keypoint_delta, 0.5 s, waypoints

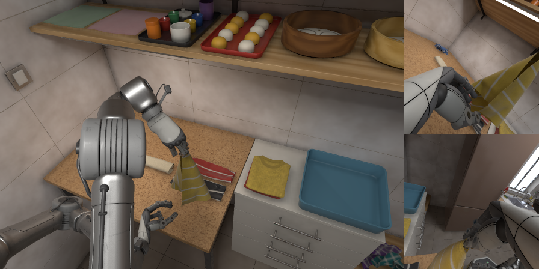R -93 591 537, 20 98 5, 58 -8 -81, 0, tips 17 43 136, 26 53 135, 7 49 134, -11 46 60. L -157 816 456, 83 20 52, 54 0 -84, 27, tips 15 -29 134, 25 -72 135, 7 -72 136, -11 -43 72. Base. Camera 1806, -4 69 72, 100 5 0

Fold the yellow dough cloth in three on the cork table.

R500501501t503524491i497489496m498494497r500499501 L525505515t500500499i500500500r500500500 B500500500
